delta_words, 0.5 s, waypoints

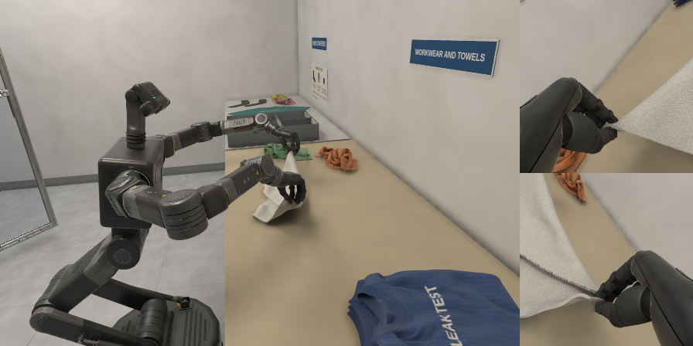R 77 529 1060, 19 97 17, 72 -25 65, 0, tips 15 37 125, 21 51 126, 4 53 126, -12 47 122, -28 49 109. L 128 531 1550, 37 90 -24, -75 44 49, 0, tips 14 -39 124, 22 -52 126, 4 -48 125, -12 -47 122, -27 -49 109. Base. Camera 1458, -2 37 93, 100 6 0

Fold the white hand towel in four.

R right 47 down 41 near 5 tipnear 4 tipleft 5 close 1t505536481i498479490m501488494r500500500l500500500 L right 47 down 41 near 5 ccw 1 tipleft 1t505465482i496523489m501509495r500499500l500500500 B500500500
